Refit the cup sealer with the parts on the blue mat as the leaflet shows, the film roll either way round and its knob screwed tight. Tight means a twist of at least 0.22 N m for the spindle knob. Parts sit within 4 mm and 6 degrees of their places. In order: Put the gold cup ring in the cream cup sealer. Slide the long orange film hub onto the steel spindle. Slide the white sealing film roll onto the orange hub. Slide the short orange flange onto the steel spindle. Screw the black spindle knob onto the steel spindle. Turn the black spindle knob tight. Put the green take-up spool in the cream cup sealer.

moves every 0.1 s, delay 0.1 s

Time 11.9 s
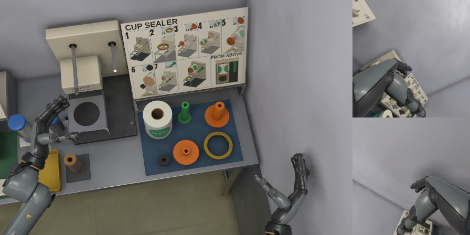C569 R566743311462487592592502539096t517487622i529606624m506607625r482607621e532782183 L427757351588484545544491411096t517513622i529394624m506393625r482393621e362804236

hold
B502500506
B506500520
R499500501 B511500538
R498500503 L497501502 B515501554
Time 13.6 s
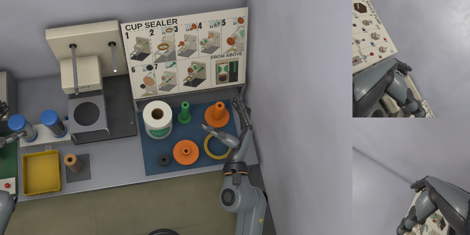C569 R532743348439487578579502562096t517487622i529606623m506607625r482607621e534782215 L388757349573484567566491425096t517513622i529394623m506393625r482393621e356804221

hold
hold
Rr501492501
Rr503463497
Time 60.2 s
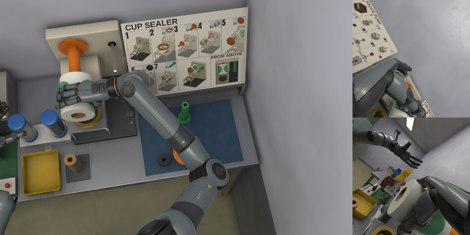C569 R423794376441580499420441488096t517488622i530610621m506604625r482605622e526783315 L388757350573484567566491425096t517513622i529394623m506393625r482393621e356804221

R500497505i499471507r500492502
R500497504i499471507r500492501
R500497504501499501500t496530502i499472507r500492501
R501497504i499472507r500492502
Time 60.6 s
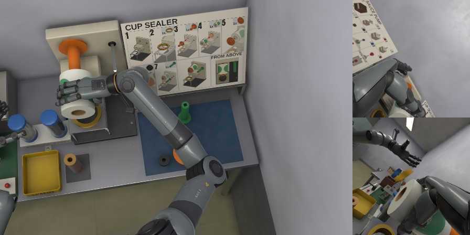C569 R423795379441580498420441488096t517488622i530610621m506604625r482604622e523783316 L388757350573484567566490425096t517513622i529394623m506393625r482393621e356804221

R501497504501500500500i499472507r500492502
R500497504i499472507r500492502
R500496504t497529502i499471507r500492502
R500496504i499471507r500492502
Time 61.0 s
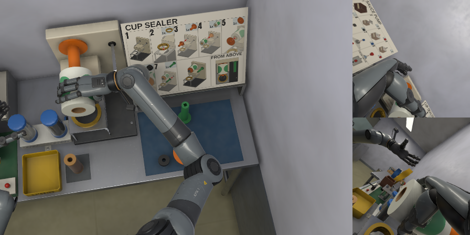C569 R423795381440580497421441487096t516488622i530611621m506604625r482605622e522783318 L388757350573484567566491425096t517513622i529394623m506393625r482393621e356804221

R500496504i499472507r500492502
R500497502i499472507r500491502
Ri499472507r499491502
Ri499472507r499492502
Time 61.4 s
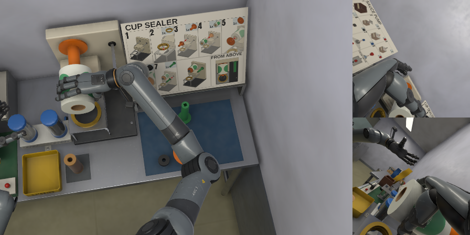C569 R422795383440580497421441487096t516488622i530611621m506604625r482605622e520782319 L388757350573484567566491425096t517513622i529394623m506393625r482393621e356804221

Ri499471507r499492502
R501496499i499471507r499492502
R501496503i499471507r499491501
R500496508i499472506r499491501
R498496516t498529502i499472506r499491502
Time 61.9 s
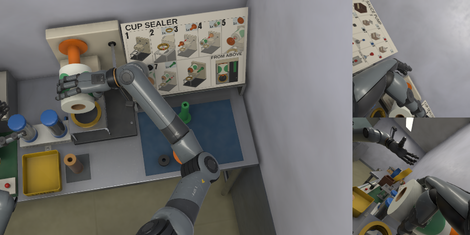C569 R422795384440580497421441487096t516488622i530610621m506604625r482605622e520782319 L388757350573484567566491425096t517513622i529394623m506393625r482393621e356804221

R497496523i499472506m500477499r499491502
R496496528i499473506r499491502
R496496530i499474506r499491502
R497495528502501500500i499474506r499491502
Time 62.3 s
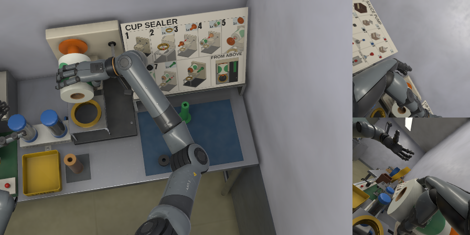C569 R420795395440580497421441487096t517488622i529609622m506604625r482605622e512779325 L388757350573484567566491426096t517513622i529394623m506393625r482393621e356804221

R498495525i499473506r499491502
R499496518i499473506m500477500r499491502
R499496512i499473506r499491502
R500496507i499473506r499491502
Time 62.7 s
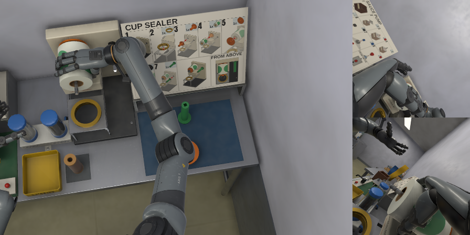C569 R419795404441580497420441487096t517488622i529609622m506604625r482605622e502773331 L387757350573484567566490426096t517513622i529394623m506393625r482393621e356804221

R501495503i499473506r499491502
Ri499473506r499491502
R501496502i499473506r499491502
Ri499473506r499491502
Ri500473506r499491502
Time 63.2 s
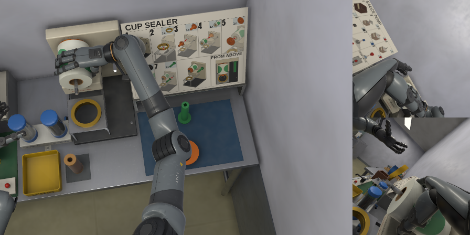C569 R418795405441580498420441487096t518488622i529609622m506604625r482604622e499771332 L388757349573484567566491425096t517513622i529394623m506393625r482393621e356804221

R501497499501500500500t496529502i500473506r499492502
Ri500473506r499492502
R501497500i500473506r499491502
Rt496529502i500473506r499491502
R501497499i500473506r499491502
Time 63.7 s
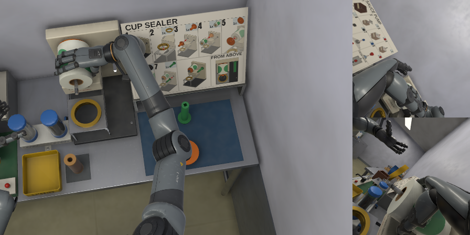C569 R418795405441581498420441486096t518488622i529609622m506604625r482604622e499771332 L388757350573484567566491425096t517513622i529394623m506393625r482393621e356804221

Rt495529502i500473506r499491502
R501496499i500473506r499491502
Ri500473506r499491502
Ri500473506r499491502
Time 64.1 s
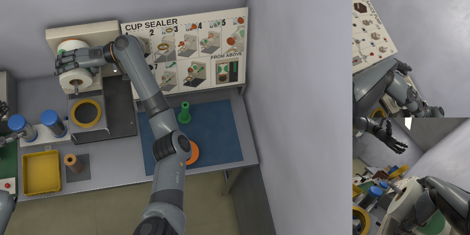C569 R418795405441581498420441487096t517488622i529609622m506604625r482604622e500772332 L388757350573484567566491425096t517513622i529394623m506393625r482393621e356804221

Ri500473506m501476500r499491502
R500499499500500500500t497518503i500484505m500486501r499495501
Rt499503501i500497501m500498500r500499500
Rt500499500i500501500m500501500r500501500
Ri500500499m500501499r500501499
